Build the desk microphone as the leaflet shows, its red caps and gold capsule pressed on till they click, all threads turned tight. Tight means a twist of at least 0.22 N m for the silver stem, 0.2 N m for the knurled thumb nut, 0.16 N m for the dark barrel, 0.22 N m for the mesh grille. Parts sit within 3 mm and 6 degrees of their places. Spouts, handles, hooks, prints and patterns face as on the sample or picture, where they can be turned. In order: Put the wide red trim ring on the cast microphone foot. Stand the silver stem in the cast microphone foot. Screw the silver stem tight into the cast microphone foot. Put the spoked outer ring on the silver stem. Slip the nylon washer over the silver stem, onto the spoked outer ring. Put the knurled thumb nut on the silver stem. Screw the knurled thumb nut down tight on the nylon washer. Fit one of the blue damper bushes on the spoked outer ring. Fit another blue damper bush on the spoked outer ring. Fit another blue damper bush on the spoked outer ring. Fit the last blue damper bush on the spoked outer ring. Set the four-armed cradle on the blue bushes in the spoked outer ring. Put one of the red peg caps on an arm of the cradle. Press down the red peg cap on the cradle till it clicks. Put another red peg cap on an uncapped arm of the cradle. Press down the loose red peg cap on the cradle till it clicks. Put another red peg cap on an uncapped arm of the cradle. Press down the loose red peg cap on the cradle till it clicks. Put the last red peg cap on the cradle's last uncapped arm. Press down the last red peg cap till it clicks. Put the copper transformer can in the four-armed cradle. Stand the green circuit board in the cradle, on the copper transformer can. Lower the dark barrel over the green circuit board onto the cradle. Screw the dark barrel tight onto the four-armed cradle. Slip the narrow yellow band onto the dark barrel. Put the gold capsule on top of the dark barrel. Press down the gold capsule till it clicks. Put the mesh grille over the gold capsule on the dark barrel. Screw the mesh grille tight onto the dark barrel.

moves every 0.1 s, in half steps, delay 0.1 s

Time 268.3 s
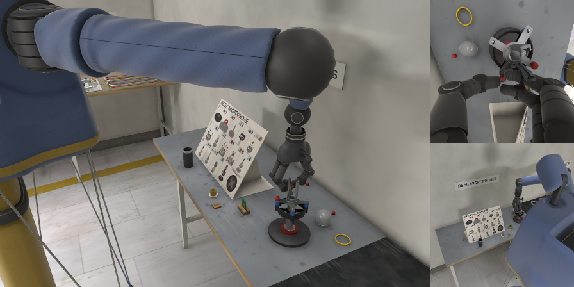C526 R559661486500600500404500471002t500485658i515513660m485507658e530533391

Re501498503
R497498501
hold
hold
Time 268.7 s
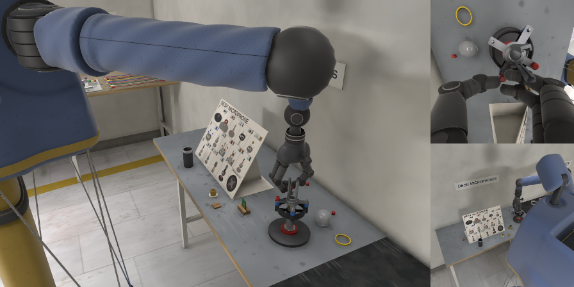C526 R559661486500600500404501471002t500485658i515513660m485507658e530533391

hold
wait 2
R496498499
R497500497t500504499i500494498
R497504497
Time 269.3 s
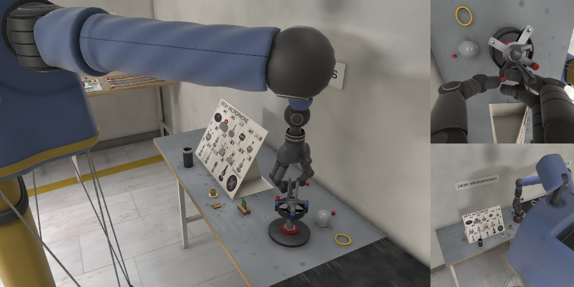C526 R559661486500600500404500471002t500485658i515513660m485507658e530533391

R496506499
R496508500
R497506501
R497504501
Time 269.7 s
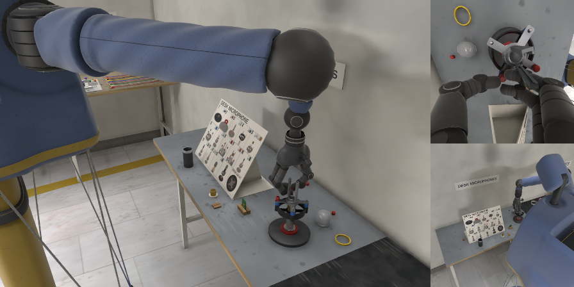C526 R559663486500600500404500471001t500486658i515512660m485507658e530534391

hold
hold
Rt500503499m500499500
Rt500501499i500498499
